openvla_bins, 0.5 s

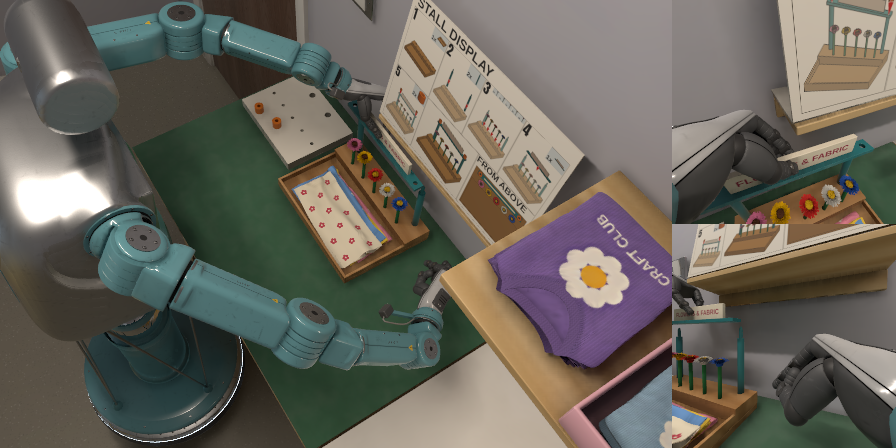R 201 90 1447, -15 -42 89, 76 -62 -17, 0, tips 21 44 80, 18 47 124, 6 44 75. L 102 -206 1465, 30 84 46, -84 46 -29, 3, tips 15 -36 125, 22 -54 126, 4 -55 125. Base. Camera 1399, 2 -51 -86

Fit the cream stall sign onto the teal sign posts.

128 128 128 128 128 128 0 128 128 128 128 128 128 128 128 128 139 127 132 128 127 127 0 128 128 128 128 128 128 128 128 128 128 128 128
